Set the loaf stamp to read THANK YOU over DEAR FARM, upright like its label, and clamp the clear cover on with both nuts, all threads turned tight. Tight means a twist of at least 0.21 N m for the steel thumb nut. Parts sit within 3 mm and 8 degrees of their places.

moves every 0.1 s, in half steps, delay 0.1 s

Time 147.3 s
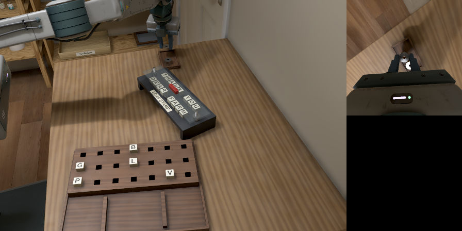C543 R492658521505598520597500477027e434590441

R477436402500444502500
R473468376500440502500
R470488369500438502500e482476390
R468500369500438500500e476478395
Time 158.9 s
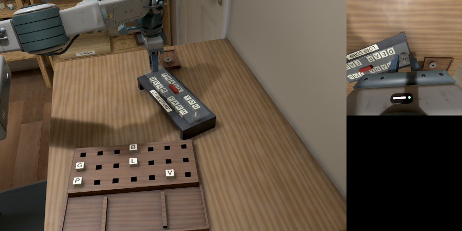C543 R483655478500600500474500597027e429581409

R500500500500508500500
R500500500500548500500
R500500500500590500500
R500500500498614500500
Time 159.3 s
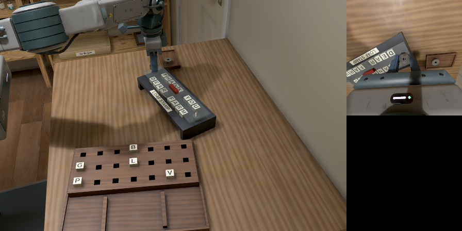C543 R483655478500600500505500600027e429579410

R500500500498618500500
R500500500500618500500
R500500500500618500500
R500500500498620500500e493468519
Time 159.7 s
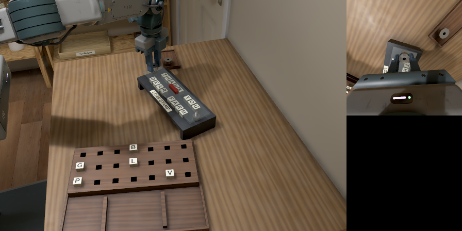C543 R483655478500600500569500572027e428576411

R500500500498620500500
R500500500500618500500
R500500500500618500500
R500500500498620500500
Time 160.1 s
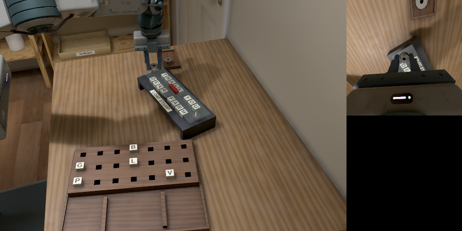C543 R483655478500600500600500497027e427570414

R500500500500620500500
R500500500500620500500e495486511
R500500500500618500500e499498504
R500500500500618500500e500502500
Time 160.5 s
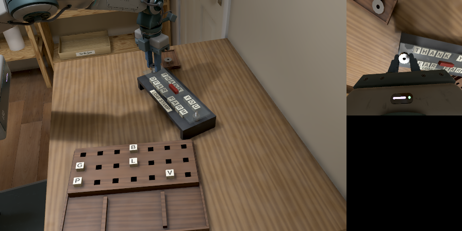C543 R483655478500600500557500418027e425566418

R500500498500620500500e502502500
R500500498500620500500e500498502
R500500498500620500500e500498502
R500500498500618500500e500498502
